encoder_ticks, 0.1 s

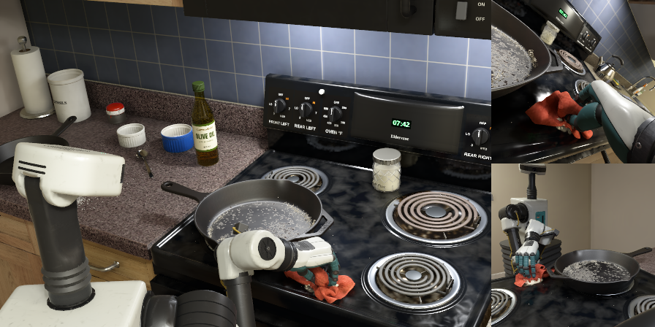R joints 22 8 132 -37 -105 33, 424 -373 934, 21 -26 -94, 52 -79 33, 3, tips 16 34 125, 22 51 126, 4 53 126, -13 48 122, -27 49 110. Torso joints 246. Camera -713 -348 1801, 88 9 -46, 5 -99 -9
2299,2135,3545,1623,858,2426,3,16,34,125,22,51,126,4,53,126,-13,48,122,-27,49,110,246

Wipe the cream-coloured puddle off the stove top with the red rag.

2310,2098,3528,1592,878,2410,0,17,52,118,20,41,122,4,47,123,-12,47,121,-27,49,110,246
